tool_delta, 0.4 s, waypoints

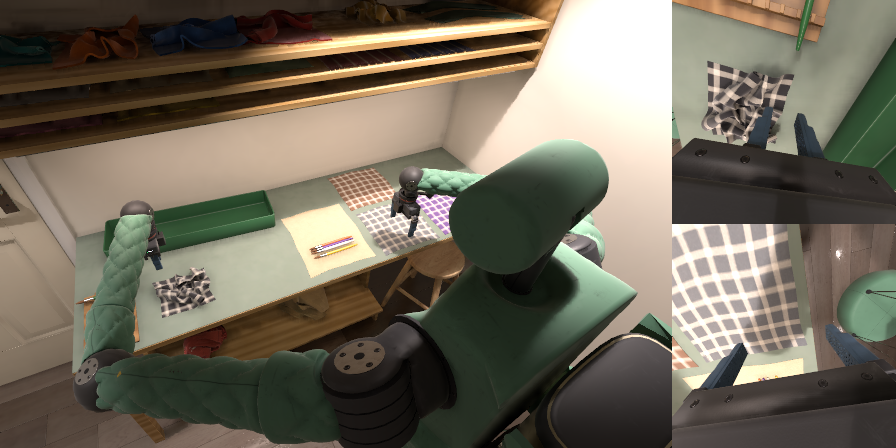R 292 937 1031, 0 100 -1, 44 0 -90, 110. L -555 943 811, 0 100 0, -44 0 90, 32. Base. Camera 1045, 3 68 74, 100 -4 0

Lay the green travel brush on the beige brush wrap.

R499500500500500500500 L657503524500500500500 B500500500
